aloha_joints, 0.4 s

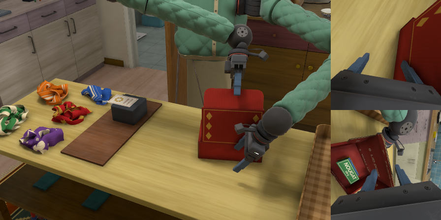R joints 111 10 -110 103 -120 72 10, 800 181 256, 70 3 -71, 71 4 70, 50. L joints 82 41 -93 78 -64 71 -58, 895 200 64, -14 -50 -85, -99 0 17, 90. Torso joints 599. Base. Camera 1838 184 825, -83 -20 -52, -21 98 -4
[1.438, 0.719, -1.617, 1.358, -1.109, 1.240, -1.007, 0.82, 1.936, 0.168, -1.920, 1.798, -2.100, 1.264, 0.179, 0.46, 0.599, 0.000, 0.000, 0.000]

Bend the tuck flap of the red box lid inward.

[1.437, 0.720, -1.616, 1.359, -1.107, 1.239, -1.007, 0.82, 1.902, 0.173, -1.762, 1.592, -1.597, 1.369, -0.003, 0.71, 0.600, 0.000, 0.000, 0.000]
